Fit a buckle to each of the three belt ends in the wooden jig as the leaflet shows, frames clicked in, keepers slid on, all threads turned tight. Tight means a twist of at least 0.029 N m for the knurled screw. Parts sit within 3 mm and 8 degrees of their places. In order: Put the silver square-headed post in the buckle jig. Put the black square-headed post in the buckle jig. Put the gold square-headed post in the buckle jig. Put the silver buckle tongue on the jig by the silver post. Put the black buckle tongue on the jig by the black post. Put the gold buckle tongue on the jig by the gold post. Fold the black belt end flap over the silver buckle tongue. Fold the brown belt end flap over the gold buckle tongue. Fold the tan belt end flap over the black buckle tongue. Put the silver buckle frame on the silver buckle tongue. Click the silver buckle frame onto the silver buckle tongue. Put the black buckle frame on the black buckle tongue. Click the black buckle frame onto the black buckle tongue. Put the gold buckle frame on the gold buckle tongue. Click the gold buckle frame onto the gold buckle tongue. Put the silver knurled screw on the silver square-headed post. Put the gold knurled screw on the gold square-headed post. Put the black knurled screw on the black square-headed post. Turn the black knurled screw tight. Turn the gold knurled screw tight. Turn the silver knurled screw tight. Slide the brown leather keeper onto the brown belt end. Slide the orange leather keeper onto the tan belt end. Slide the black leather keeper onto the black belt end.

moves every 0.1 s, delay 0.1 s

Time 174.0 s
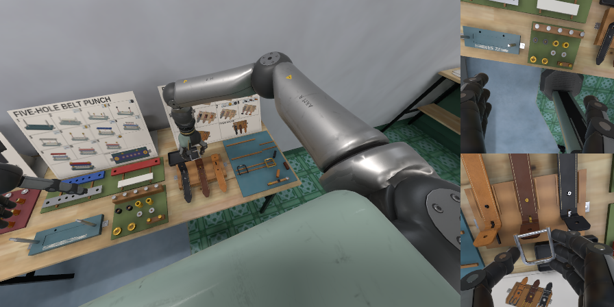C554 R455648356498600499403498476046t500467645i523527647m500531646r477524646e523550340 L389592280500600500592500538126t500576645i523426647m500426647r477426647e367513210 E478554

R470504487
R481508491
R490508495
hold
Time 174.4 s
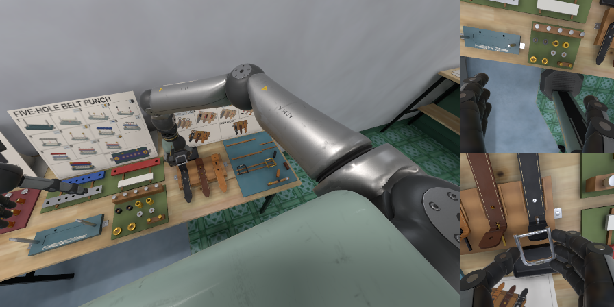C554 R441651351498600499403498476046t500467645i523527647m500531646r477524646e509553334 L389592280500600500592500538126t500576645i523426647m500426647r477426647e368513211 E478554

hold
R502499500
hold
R502501499502501501500i500494498r500499500
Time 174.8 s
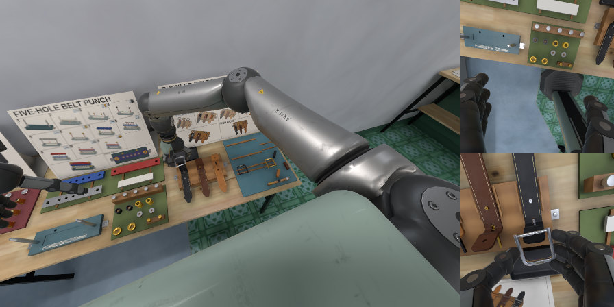C554 R440652350498600499403498476046t500467645i523527647m500531646r477524646e508554333 L389592280500600500592500538126t500576645i523426647m500426647r477426647e367513211 E478554

R503505498503503503500
R504510498503504504500
R503515498502504503500e504508502
R502518498500502502500
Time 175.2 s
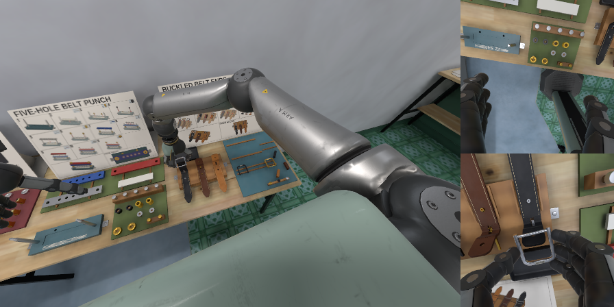C554 R440654350495600502402495480046t500467645i523527646m500531646r477524646e512555335 L389592280500600500592500538126t500576645i523426647m500426647r477426647e367513211 E478554

R501519499499501501500
R501517500499500500500
R501514499499500500500
R501511499499500500500
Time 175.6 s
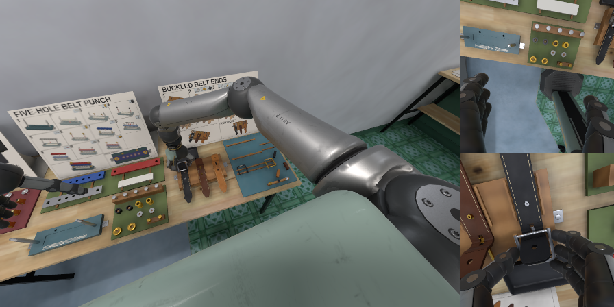C554 R440663350494600502402494482046t500467645i523527646m500531646r477524646e511560334 L389592280500600500592500538126t500576645i523426647m500426647r477426647e367513211 E478554

R502508500499500500500
R501504500
hold
R502500498
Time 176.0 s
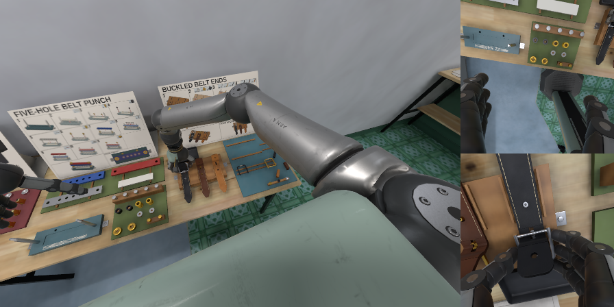C554 R440667350494600500402494482046t500467645i523527646m500531646r477524646e510563333 L389592280500600500592500538126t500576645i523426647m500426647r477426647e367513211 E478554

hold
hold
hold
hold
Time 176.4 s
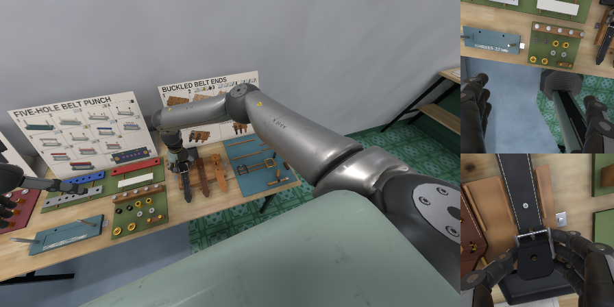C554 R440667350494600500402494482046t500467645i523527646m500531646r477524646e510563333 L389592280500600500592500538126t500576645i523426647m500426647r477426647e367513211 E478554

R502499500
hold
hold
hold
R502499499t500504499i500497499m500497499r500499500
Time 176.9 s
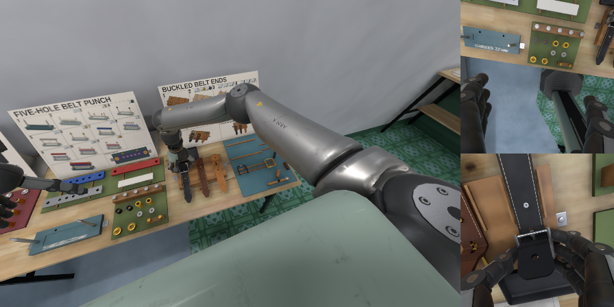C554 R440667350494600500402494482046t500467645i523527646m500531646r477524646e510563333 L389592280500600500592500538126t500576645i523426647m500426647r477426647e367513211 E478554

Rt500501500i500499500m500499500r500499500
Rt500499500i500501500m500501500r500501500
Rt500499500m500501500
Rt500499500i500501500m500501500r500502500
